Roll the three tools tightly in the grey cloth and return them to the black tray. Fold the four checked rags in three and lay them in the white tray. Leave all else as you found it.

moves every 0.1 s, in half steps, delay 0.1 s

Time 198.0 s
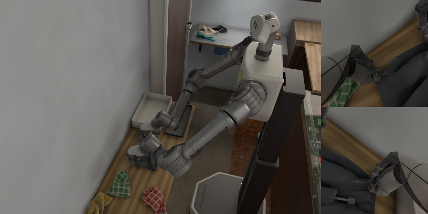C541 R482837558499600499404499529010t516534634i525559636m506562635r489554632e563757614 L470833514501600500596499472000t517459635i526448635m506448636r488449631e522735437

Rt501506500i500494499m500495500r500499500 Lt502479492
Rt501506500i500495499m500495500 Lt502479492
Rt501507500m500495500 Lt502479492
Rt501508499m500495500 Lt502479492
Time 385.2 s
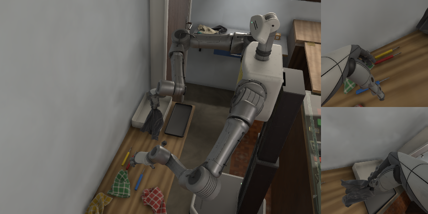C541 R496766559500600500460500592000t518544634i526554636m504548633r489550631e535692616 L484815496508596526596500471082t510499636i525401635m506401635r489399631e547730407

Rt504532484 L513504527531498492500t500498498i500510500m500510500r500511500
Rt504532484 L513504532533498491500t501494499i500511500m500510500r500511500
Rt504532484 L513504532533500491500t501491500i500506500m500505500r500505500
Rt504532484 L513506534533500491500t502490500i500505500m500504500r500504500
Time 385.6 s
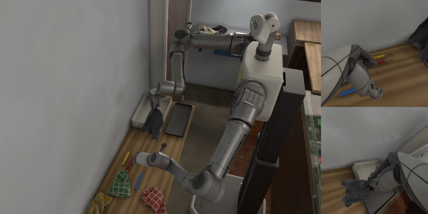C541 R496766559500600500460500592000t518544634i526554636m504548633r489550631e535692616 L487816504514587548596500472064t511494633i525413635m506413635r489413631e551736408

Rt504532484 L513506532533500491500t501494500
Rt504532484 L514504529531500492500t501495500r500502500
Rt504532484 L513504527529500492500t501495500
Rt504532484 L511504526527500493500t500494500i500503500m500502500
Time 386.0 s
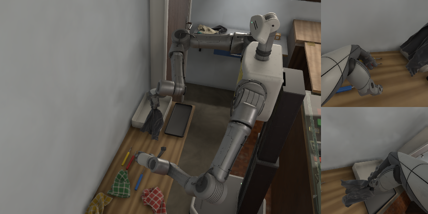C541 R496766559500600500460500592000t518544634i526554636m504548633r489550631e535692616 L489817511520572567596500471053t513486634i525417635m506416635r489415631e555743410

Rt504532484 L511504524523498494500t500500501i500500501m500501500
Rt504532484 L509504518517498495500t500500501i500499500m500499500
Rt504532484 L508502514514500496500m500499500
Rt504532484 Lt500499500
